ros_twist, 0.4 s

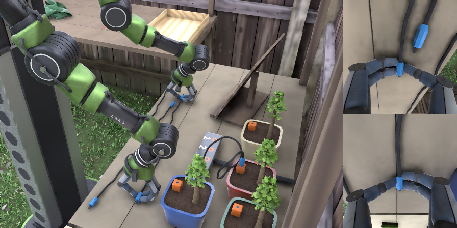R 430 -101 1, 3 -12 -99, 96 28 0, 10, tips 0 -15 129, 12 12 131, -12 13 131. L 281 423 1, -3 11 -99, -97 -23 0, 10, tips 0 15 129, 12 -13 131, -12 -13 131. Base. Camera 857 -637 831, -41 69 -60, 86 51 0

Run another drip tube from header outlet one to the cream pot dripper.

right_twist: {linear: {x: 0.001, y: 0.000, z: 0.000}, angular: {x: 0.00, y: 0.00, z: 0.00}}
right_gripper: {position: 0.000}
right_thumb: {thumb_x: 0.000, thumb_y: 0.035, thumb_z: -0.021}
right_index: {index_x: 0.000, index_y: -0.015, index_z: -0.016}
right_middle: {middle_x: 0.000, middle_y: -0.026, middle_z: -0.013}
left_twist: {linear: {x: 0.000, y: 0.000, z: 0.000}, angular: {x: 0.00, y: 0.00, z: 0.00}}
left_gripper: {position: 0.000}
left_thumb: {thumb_x: 0.000, thumb_y: -0.036, thumb_z: -0.021}
left_index: {index_x: 0.000, index_y: 0.015, index_z: -0.013}
left_middle: {middle_x: 0.000, middle_y: 0.029, middle_z: -0.011}
cmd_vel: {linear: {x: 0.000, y: 0.000}, angular: {z: 0.000}}
